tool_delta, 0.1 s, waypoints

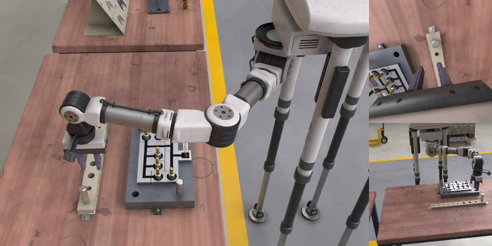R -273 912 766, 0 100 1, -100 0 -3, 33. Base. Camera 1895, -1 70 72, 100 1 0

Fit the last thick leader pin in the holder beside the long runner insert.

R525514506500501500500 B500500500
